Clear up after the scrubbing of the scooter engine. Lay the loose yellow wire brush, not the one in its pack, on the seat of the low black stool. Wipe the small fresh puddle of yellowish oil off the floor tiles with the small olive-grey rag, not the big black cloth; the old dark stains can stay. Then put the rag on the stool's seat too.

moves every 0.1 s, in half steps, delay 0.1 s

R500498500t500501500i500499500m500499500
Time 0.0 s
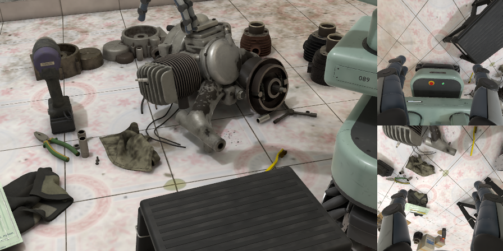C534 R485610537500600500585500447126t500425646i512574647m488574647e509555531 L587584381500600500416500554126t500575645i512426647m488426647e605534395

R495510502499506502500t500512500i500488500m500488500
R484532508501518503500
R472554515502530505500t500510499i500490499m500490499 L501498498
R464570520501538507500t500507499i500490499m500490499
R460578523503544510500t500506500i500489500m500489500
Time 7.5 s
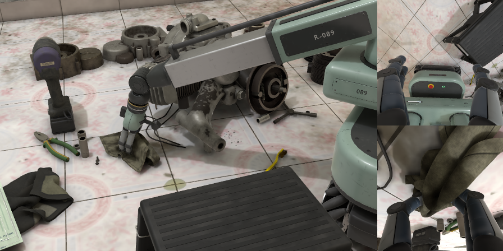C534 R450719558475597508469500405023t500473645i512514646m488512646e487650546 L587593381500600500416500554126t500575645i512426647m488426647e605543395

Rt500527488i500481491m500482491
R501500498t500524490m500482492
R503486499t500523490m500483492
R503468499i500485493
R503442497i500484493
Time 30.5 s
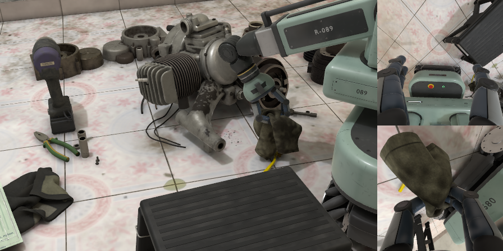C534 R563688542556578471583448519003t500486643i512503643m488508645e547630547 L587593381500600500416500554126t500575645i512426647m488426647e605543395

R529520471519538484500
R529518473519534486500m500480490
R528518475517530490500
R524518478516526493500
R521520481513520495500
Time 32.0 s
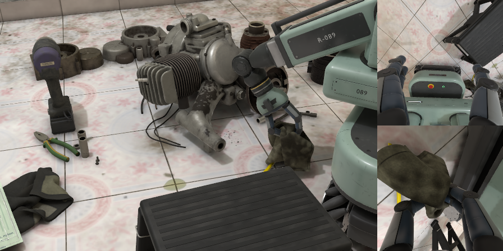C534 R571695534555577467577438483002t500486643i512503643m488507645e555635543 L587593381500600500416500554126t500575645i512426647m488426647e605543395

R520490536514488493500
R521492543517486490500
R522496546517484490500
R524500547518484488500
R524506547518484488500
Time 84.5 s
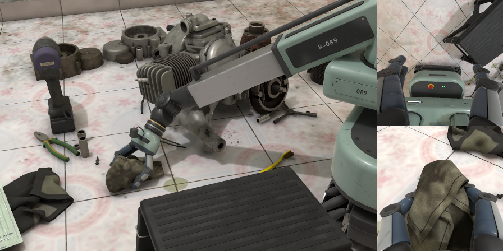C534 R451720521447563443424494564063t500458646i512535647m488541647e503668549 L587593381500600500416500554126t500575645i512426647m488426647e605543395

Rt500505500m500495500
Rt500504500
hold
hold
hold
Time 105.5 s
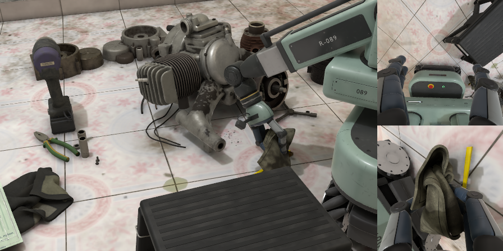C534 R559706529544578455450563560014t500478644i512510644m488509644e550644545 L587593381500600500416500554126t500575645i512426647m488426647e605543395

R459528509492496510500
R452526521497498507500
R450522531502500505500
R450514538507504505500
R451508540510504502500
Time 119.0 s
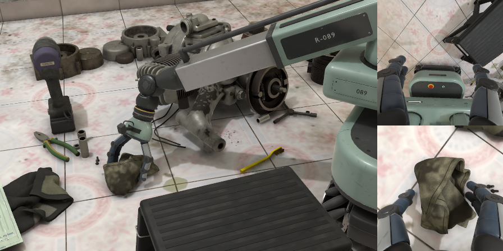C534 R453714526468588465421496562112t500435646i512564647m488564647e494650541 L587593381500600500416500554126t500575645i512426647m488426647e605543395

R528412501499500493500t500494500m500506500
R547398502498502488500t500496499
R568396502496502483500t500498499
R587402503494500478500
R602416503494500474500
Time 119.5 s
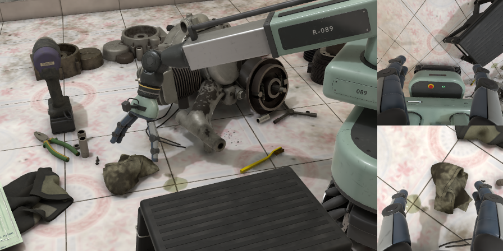C534 R463693526476590463422504562126t500425646i512574646m488574647e501631541 L587593381500600500416500554126t500575645i512426647m488426647e605543395

R613428503493500469500
R620438502492500466500
R626448504493500465500
R628458505494500463500
R630466504494500463500
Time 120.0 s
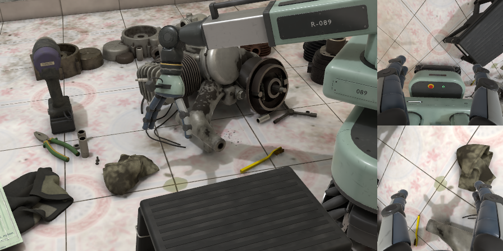C534 R488681526495591459426524562126t500425646i512574646m488574647e514619543 L587593381500600500416500554126t500575645i512426647m488426647e605543395

R632474505494500463500
R635482504492500462500
R635490504494500463500
R637496504494500461500
R637504504494500461500
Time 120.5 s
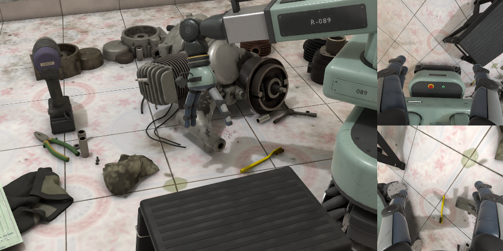C534 R513678527516588455434543561126t500425646i512574646m488574647e524617544 L587593381500600500416500554126t500575645i512426647m488426647e605543395

R637510504494500461500
R634518505493498460500
R634524505493498458500
R627532507493498458500
R621538506493498460500
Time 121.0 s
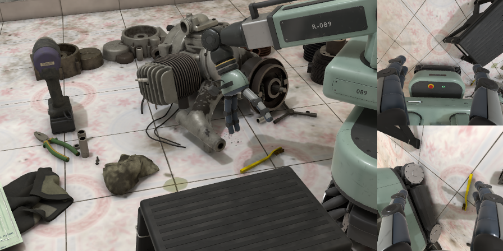C534 R541681527538578451448562559126t500425646i512574646m488574647e537623546 L587593381500600500416500554126t500575645i512426647m488426647e605543395

R605546507493498465500
R586554507493498469500
R560558505495498476500
R535556504496498483500
R519544501
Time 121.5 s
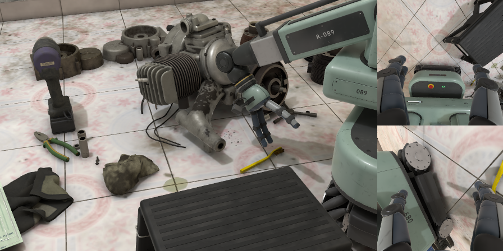C534 R561692529555565448464576554126t500425646i512574646m488574647e545640549 L587593381500600500416500554126t500575645i512426647m488426647e605543395

R508526501
hold
hold
R500500500
hold
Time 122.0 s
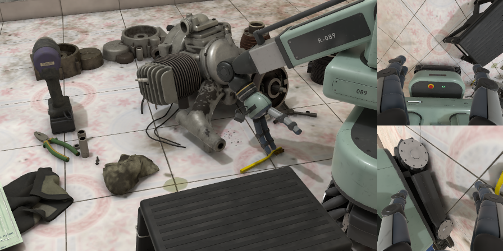C534 R562695529557563448465576554126t500425646i512574646m488574647e545643549 L587593381500600500416500554126t500575645i512426647m488426647e605543395

hold
hold
hold
hold
hold
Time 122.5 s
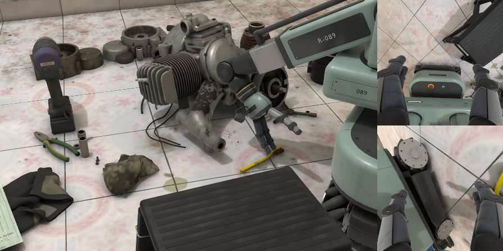C534 R562695529557564448464576554126t500425646i512574646m488574647e545643549 L587593381500600500416500554126t500575645i512426647m488426647e605543395

hold
hold
hold
hold
R497512497
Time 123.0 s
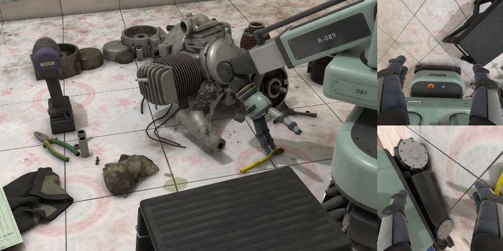C534 R562695529557564448464576554126t500425646i512574646m488574647e545643549 L587593381500600500416500554126t500575645i512426647m488426647e605543395

R493526495499502502500
R489538495497502501500
R486542497497504501500
R483538504
R480532511
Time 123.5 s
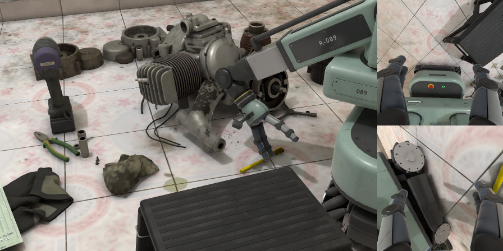C534 R560702528556563446465577554126t500425646i512574646m488574647e543650550 L587593381500600500416500554126t500575645i512426647m488426647e605543395

R479524515502500501500
R481520516
R484516513
R487512510
hold
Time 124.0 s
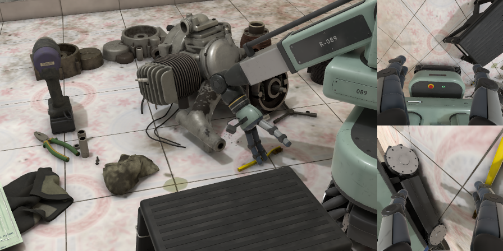C534 R556707531556564446465576554126t500425646i512573647m488574647e540653552 L587593381500600500416500554126t500575645i512426647m488426647e605543395

hold
R497502501
Ri500506498
hold
Ri500508497
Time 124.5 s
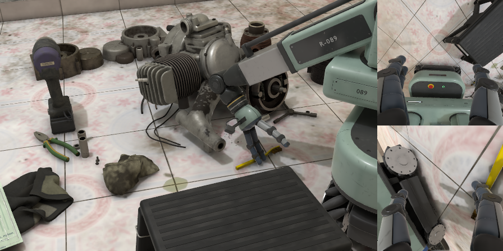C534 R555707532556564447465576555126t500425646i512569648m488573647e539654553 L587593381500600500416500554126t500575645i512426647m488426647e605543395

R501500503500498500500i500509496
R503500510501498503500i500510496m500501499
R504500517500496504500i500511495
R505500526501494509500i500512495
R501502529502494512500i500512495
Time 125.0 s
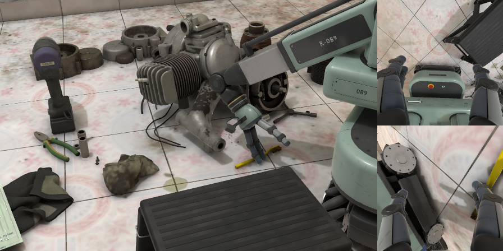C534 R556707533555565447463576554126t500425646i512570648m488574646e539653554 L587593381500600500416500554126t500575645i512426647m488426647e605543395

R497504529505492515500i500512495
R493504527505492515500i500512495
R489504528505492515500
R489506528505492515500i500513495
R487506527507490516500
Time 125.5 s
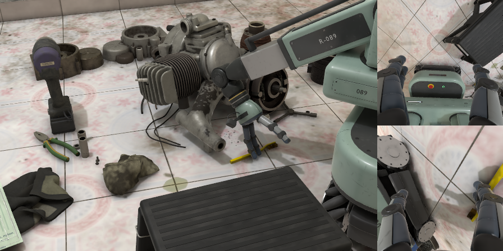C534 R555708539551571452453570553126t500425646i512572647m488574646e541651556 L587593381500600500416500554126t500575645i512426647m488426647e605543395

R487506527507490516500
R487508527507490514500i500513494
R487508527507490514500
R485508526508488512500i500512493
R484506528508488512500i500513493
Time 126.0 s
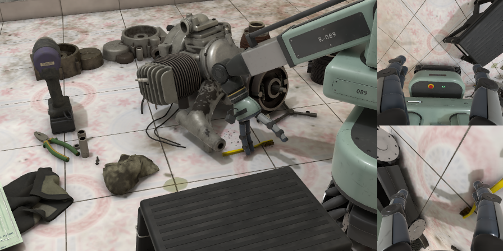C534 R552709544547578458442562552126t500425645i512573648m488574646e541648557 L587593381500600500416500554126t500575645i512426647m488426647e605543395

R485506526507488509500
R486506524507488509500
R486506523508490508500
R488506519506492507500i500509496
R491504518507492505500i500508496
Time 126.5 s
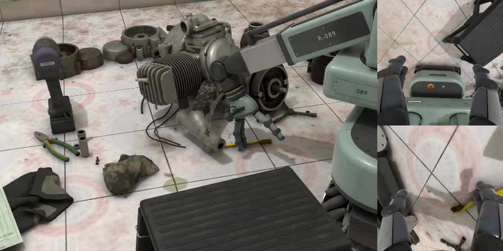C534 R549710549544584467433555550126t500425645i512577645m488574646e540647557 L587593381500600500416500554126t500575645i512426647m488426647e605543395

R493504512i500507497
R496502509i500506497
Ri500505498
hold
R499500502500500500500i500505498
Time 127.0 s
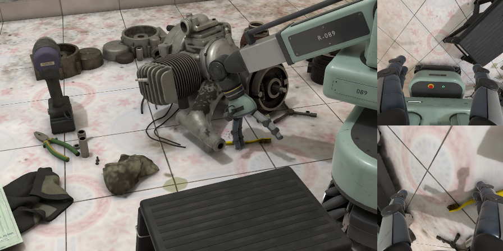C534 R548711551543585469431553549126t500425645i512577645m488574646e540646557 L587593381500600500416500554126t500575645i512426647m488426647e605543395

Ri500504498
hold
R500498500i500504499
R499486502500498500500i500503499
R499472502497492503500t500505500i500494500m500493500
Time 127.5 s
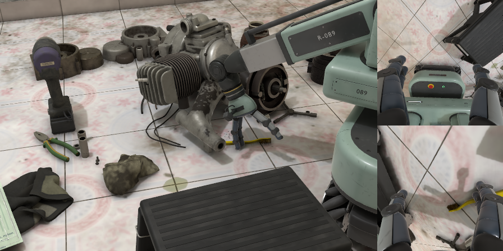C534 R548711551543585470430553549126t500425645i512577646m488574646e540646557 L587593381500600500416500554126t500575645i512426647m488426647e605543395

R500464506495484507500t500512500i500484501m500487500
R499464508491476511500t500512500m500488500
R497474512489468515500t500510500i500487501m500488500
R497482512487462516500t500507500i500487500m500488500
R497488514486458518500i500488500m500488500
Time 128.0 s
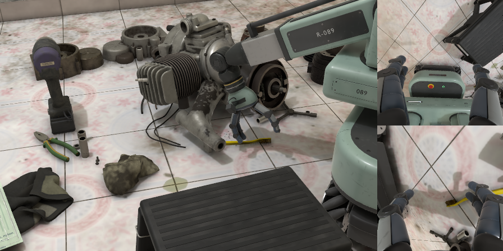C534 R548705553541587472419549532099t500440646i512557647m488556647e541640557 L587593381500600500416500554126t500575645i512426647m488426647e605543395

R497492514486456518500t500504500i500488500m500488500
R497498514488456519500t500506499i500488496m500488494
R497500514488454519500t500508500i500488492m500488490
R497502514489454517500t500509500i500486485m500487485
R497504514489454517500t500510497i500488488m500489489
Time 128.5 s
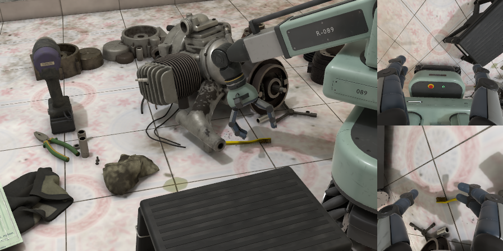C534 R547704556538589476409540504072t500449646i512539641m488537639e542639557 L587593381500600500416500554126t500575645i512426647m488426647e605543395

R497504514489454517500t500510493i500489492m500490494
R497506514489454515500t500509490i500490497m500490498
R497506514489454515500t500513487i500489500m500489500
R495508513489454515500t500511490i500495500m500495500
R495508513489454515500t500509494i500495500m500496500
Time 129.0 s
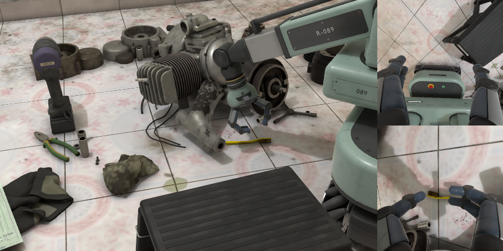C534 R546706559535592481410527467035t500469631i512521631m488520631e543638557 L587593381500600500416500554126t500575645i512426647m488426647e605543395

R493510512490454513500t500506498
R493510512490454513500t500505500
R492510510493454512500t500506500i500500499
R492510510493452512500t500506499i500498499m500497499
R492512510493452512500t500505500i500499500m500499500
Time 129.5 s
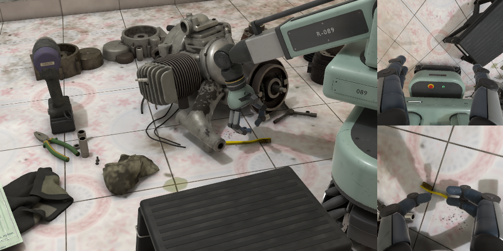C534 R545709561532594486423517438023t500478629i512518630m488518630e543639557 L587593381500600500416500554126t500575645i512426647m488426647e605543395

R490512509491452511500t500503499i500497500m500497499
R490514509494452510500t500507497i500494498m500494498
R488514508494452510500t500501500i500501500m500501500
R486514507494452510500m500503501
R485512505494452508500t500497502
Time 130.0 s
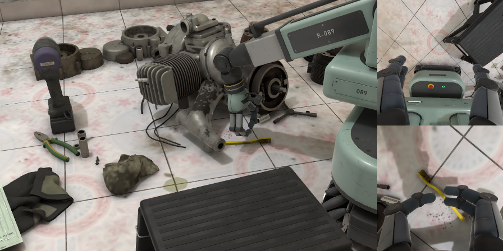C534 R542712563528595491448508415017t500482628i512516630m488516630e543641556 L587593381500600500416500554126t500575645i512426647m488426647e605543395

R485512505494452508500i500502501
R485512505495452507500
R483512504495454507500
R484510502496458505500
R487508501496462505500
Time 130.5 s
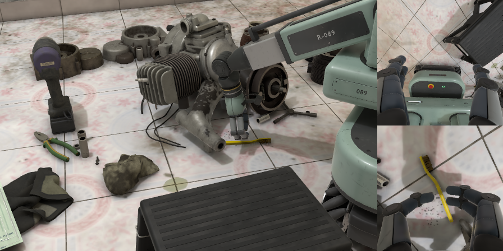C534 R539715564526597496478502402020t500481629i512518630m488518630e541643555 L587593381500600500416500554126t500575645i512426647m488426647e605543395

R488506502497468503500
R490504503498474504500
hold
R497500501499492502500
hold
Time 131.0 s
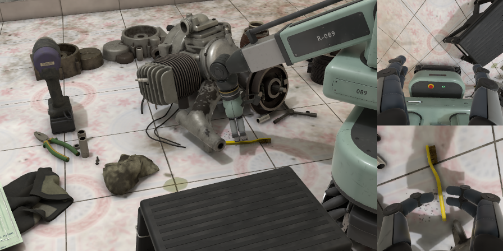C534 R537716565524597499495500400020t500481629i512518630m488518630e541644553 L587593381500600500416500554126t500575645i512426647m488426647e605543395

hold
hold
R499516502
R501532503500498500500
R501540503
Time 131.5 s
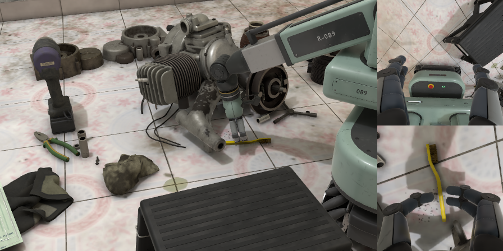C534 R537717565524597499495500400020t500481629i512518630m488518630e541645554 L587593381500600500416500554126t500575645i512426647m488426647e605543395

R502536501
R500524500
hold
hold
hold
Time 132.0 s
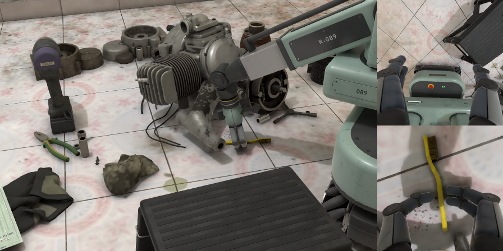C534 R537723565524597499496500400020t500481629i512518630m488518630e540650554 L587593381500600500416500554126t500575645i512426647m488426647e605543395

hold
R500500500
R500504500
R500506500
R500510500
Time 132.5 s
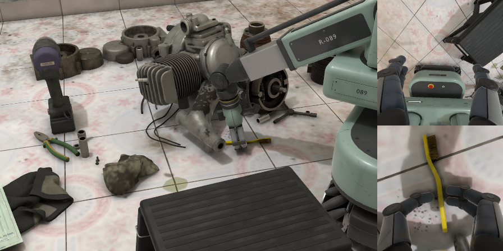C534 R537724565524597499496500400020t500481629i512518630m488518630e540651554 L587593381500600500416500554126t500575645i512426647m488426647e605543395

R500498500
Rm500501502
hold
Rm500501502
Rm500501502
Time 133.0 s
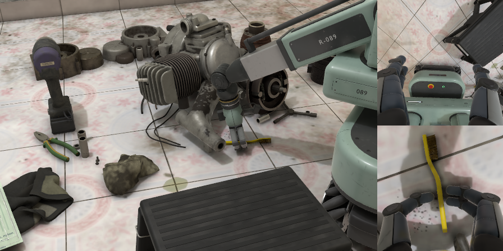C534 R537724565524597499496500400020t500481629i512518630m488518630e540651554 L587593381500600500416500554126t500575645i512426647m488426647e605543395

R500498500
Rt500505500i500495500m500496501
Rm500495500
Rt500505500i500495500m500495500
Rt500503500i500495500m500495500
